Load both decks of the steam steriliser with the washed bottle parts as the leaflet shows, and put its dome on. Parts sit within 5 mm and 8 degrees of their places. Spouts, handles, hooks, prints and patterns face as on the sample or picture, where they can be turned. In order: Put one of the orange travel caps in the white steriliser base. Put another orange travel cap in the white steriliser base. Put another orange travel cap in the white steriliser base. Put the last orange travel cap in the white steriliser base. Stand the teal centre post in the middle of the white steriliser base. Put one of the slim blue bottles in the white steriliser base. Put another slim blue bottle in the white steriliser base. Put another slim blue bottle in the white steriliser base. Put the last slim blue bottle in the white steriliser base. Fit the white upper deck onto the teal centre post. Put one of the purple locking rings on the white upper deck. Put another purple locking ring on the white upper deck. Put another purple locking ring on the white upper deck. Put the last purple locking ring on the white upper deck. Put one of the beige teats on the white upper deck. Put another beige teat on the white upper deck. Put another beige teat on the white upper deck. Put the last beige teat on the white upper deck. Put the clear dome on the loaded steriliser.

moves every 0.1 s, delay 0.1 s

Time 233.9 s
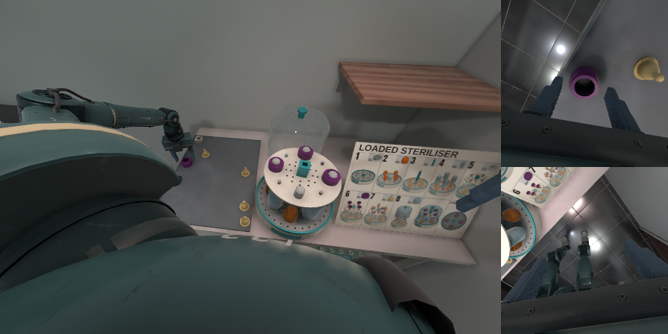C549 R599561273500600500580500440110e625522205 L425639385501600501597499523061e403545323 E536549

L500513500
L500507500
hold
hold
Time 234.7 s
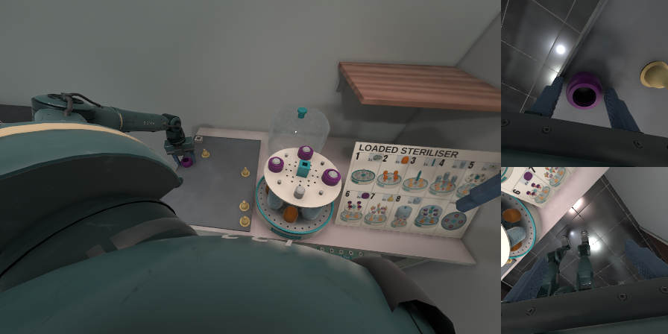C549 R599561273500600500580500440110e625522205 L424643385500600501597499523055e405548325 E536549

hold
hold
hold
L501495500
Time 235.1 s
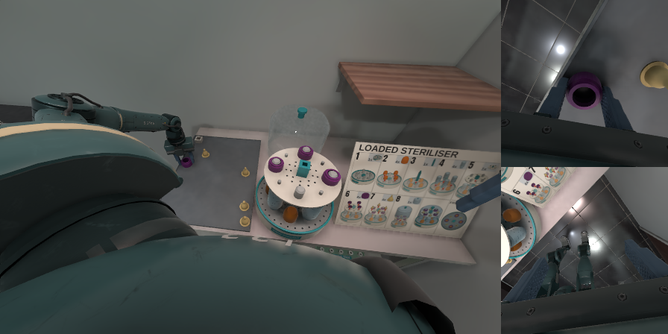C549 R599561273500600500580500440110e625522205 L424643385500600501597499523047e405548325 E536549

L501487500
L506477496
L517469488500502500500
L528464481500504500500
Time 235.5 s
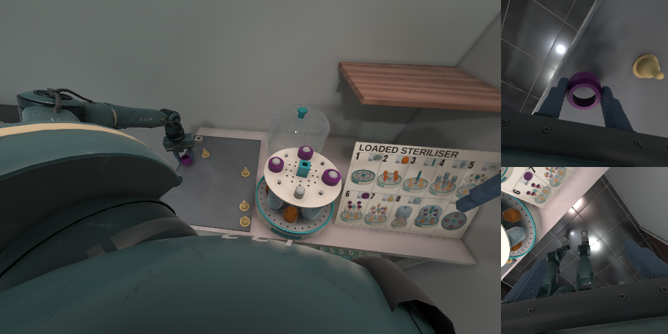C549 R599561273500600500580500440110e625522205 L427636384500600501597499523047e403545323 E536549

L535467476500506500500
L539470474500509500500
L539472474499511500500
L539472474499512500500
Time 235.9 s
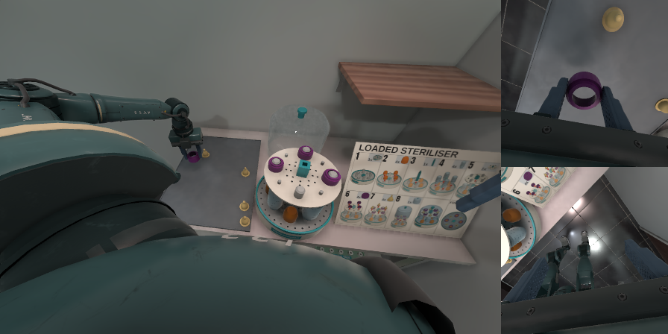C549 R599561273500600500580500440110e625522205 L442622373500600502599500512047e398539319 E536549

L539472474499512500500
L539472474499512500500
L540473473499512500500
L540475473500512499500
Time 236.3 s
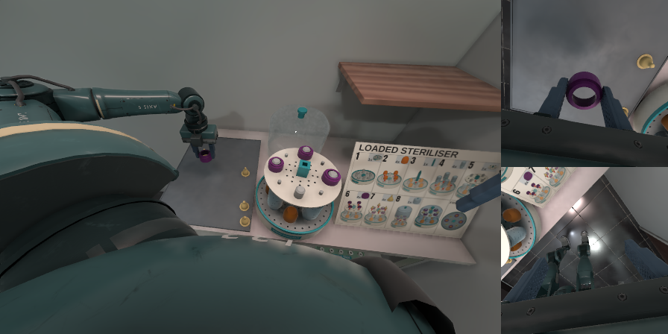C549 R599561273500600500580500440110e625522205 L459609362500600502600500494047e398539319 E536549

L541476472500512499500
L541477473499512500500
L542478472499513500500e525505522
L542479472500512500500
